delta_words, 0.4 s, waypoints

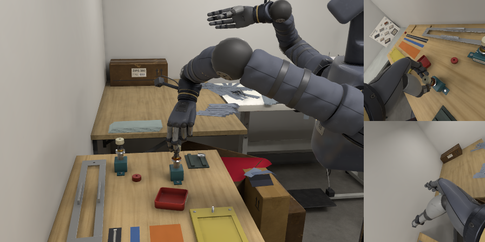R 118 84 1348, -96 17 -20, -20 4 98, 96, tips 15 -12 123, 21 106 124, 4 106 125, -13 107 122, -28 104 102. L -12 438 1022, 0 100 0, 30 0 95, 23, tips 14 -27 124, 24 -65 125, 6 -65 125, -10 -43 56, -22 -42 51. Base. Camera 545, 0 33 94, 100 -1 0

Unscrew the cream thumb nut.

R right 0 L up 1 near 1 cw 47 open 5t499502500i500497500m500497500r500504504l501503503 B500500500
